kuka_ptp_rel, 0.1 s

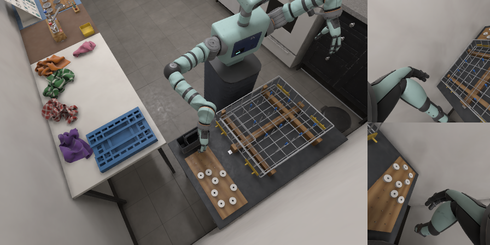R joints 85 93 -79 91 89 -81 61, 527 -529 1102, -12 -33 -94, 94 -34 0, 45, tips 13 10 105, 20 68 105, 6 68 105. L joints 140 69 -85 97 140 -110 94, 439 157 1365, 0 0 -100, -100 0 0, 81, tips 13 10 103, 20 -89 104, 5 -90 105. Torso joints 277. Base. Camera 863 -671 2101, -44 11 -89, 42 90 -10

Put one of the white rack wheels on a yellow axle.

R: PTP_REL {A1 0.34, A2 -0.12, A3 0.04, A4 0.52, A5 0.01, A6 -0.82, A7 0.75}
L: PTP_REL {A1 -0.26, A2 0.78, A3 0.13, A4 0.33, A5 -0.08, A6 0.11, A7 -0.41}
SET_base({forward -2.4, left -18.9, turn_left -2.94})
